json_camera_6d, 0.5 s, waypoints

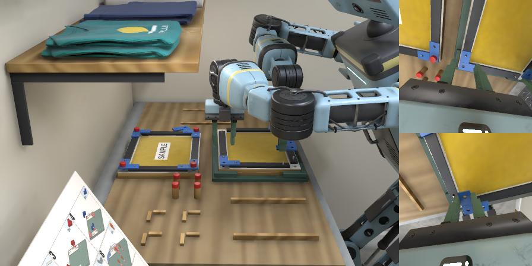R 245 35 1331, 1 92 39, 7 -39 92, 25. L 72 22 1327, 0 92 40, 100 1 -2, 40. Base. Camera 655, -1 -92 -39
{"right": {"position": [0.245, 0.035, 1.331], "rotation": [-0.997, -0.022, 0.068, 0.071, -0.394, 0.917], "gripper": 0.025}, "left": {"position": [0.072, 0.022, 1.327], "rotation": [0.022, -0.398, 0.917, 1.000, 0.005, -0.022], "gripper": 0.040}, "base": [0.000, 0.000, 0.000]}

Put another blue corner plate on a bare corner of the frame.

{"right": {"position": [0.251, 0.064, 1.308], "rotation": [-1.000, -0.009, 0.023, 0.024, -0.387, 0.922], "gripper": 0.000}, "left": {"position": [0.072, 0.022, 1.327], "rotation": [0.022, -0.398, 0.917, 1.000, 0.005, -0.022], "gripper": 0.040}, "base": [0.000, 0.000, 0.000]}
